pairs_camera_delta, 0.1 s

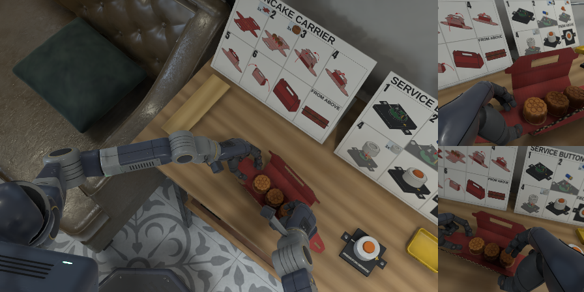R 161 176 1203, -33 8 94, 76 -56 31, 40, tips 15 15 125, 23 70 126, 6 70 125, -10 40 66, -22 39 59. L 88 69 1344, 42 64 64, -75 64 -15, 32, tips 16 -24 125, 24 -70 125, 7 -71 125, -10 -40 66, -22 -40 60. Base. Camera 1291, 1 -37 -93

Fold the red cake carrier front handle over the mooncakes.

R: position x=+16 y=-14 z=+3 rotation rx=-3.8 ry=-4.3 rz=+2.0 grip=-6 thumb thumb_x=+0 thumb_y=+1 thumb_z=+0 index index_x=+0 index_y=-6 index_z=+0 middle middle_x=+0 middle_y=-5 middle_z=+0 ring ring_x=+0 ring_y=+0 ring_z=+0 little little_x=+0 little_y=+0 little_z=+0 | L: position x=+0 y=+4 z=+7 rotation rx=+0.3 ry=-0.1 rz=+0.1 grip=+4 thumb thumb_x=-6 thumb_y=+3 thumb_z=+0 index index_x=+0 index_y=+0 index_z=+0 middle middle_x=+0 middle_y=+0 middle_z=+0 ring ring_x=+0 ring_y=+0 ring_z=+0 little little_x=+0 little_y=+0 little_z=+0 | base forward=+0 left=+0 turn_left=+0.0
